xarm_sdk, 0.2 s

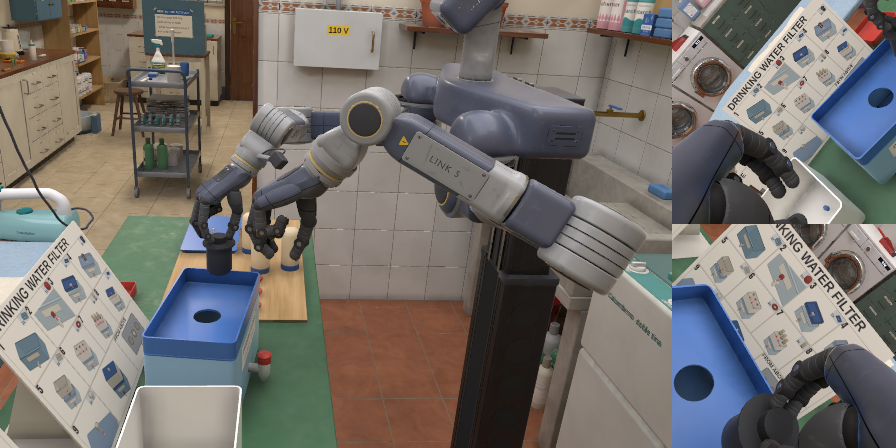R 508 16 274, 0 -1 -100, 93 38 0, 23, tips 15 28 124, 24 66 125, 7 66 125, -10 43 56, -22 42 51. L 389 330 387, 1 0 -100, -94 34 -1, 20, tips 15 -29 124, 24 -65 125, 7 -64 125, -10 -40 66, -21 -39 59. Base. Camera 405 1115 740, -11 -92 -37, -99 9 6
right.set_servo_cartesian([507.7, 15.8, 273.8, -179.9, 0.4, 112.3])
right.set_gripper_position(204)
right.move_thumb(15.3, 27.7, 124.1)
right.move_index(23.9, 65.9, 124.9)
right.move_middle(6.6, 65.6, 125.0)
right.move_ring(-10.0, 43.3, 55.9)
right.move_little(-21.8, 41.6, 51.2)
left.set_servo_cartesian([388.8, 329.9, 387.0, -179.6, 0.3, -110.0])
left.set_gripper_position(178)
left.move_thumb(15.3, -29.2, 124.5)
left.move_index(23.6, -64.6, 125.1)
left.move_middle(6.6, -64.1, 125.4)
left.move_ring(-9.8, -39.9, 66.1)
left.move_little(-20.9, -38.9, 59.5)
base.move(0.0, 0.0, 0.0)

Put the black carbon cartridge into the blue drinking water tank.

right.set_servo_cartesian([515.3, 67.3, 273.0, -180.2, 0.1, 112.7])
right.set_gripper_position(76)
right.move_thumb(16.1, 39.7, 121.2)
right.move_index(22.8, 59.3, 123.1)
right.move_middle(6.4, 59.3, 122.9)
right.move_ring(-10.3, 42.7, 56.0)
right.move_little(-21.2, 40.7, 52.0)
left.set_servo_cartesian([388.6, 330.4, 386.7, -179.6, 0.3, -110.0])
left.set_gripper_position(182)
left.move_thumb(15.3, -29.3, 124.5)
left.move_index(23.1, -64.7, 125.3)
left.move_ring(-9.8, -40.0, 65.6)
left.move_little(-20.7, -38.9, 59.5)
base.move(0.0, -0.1, 0.0)
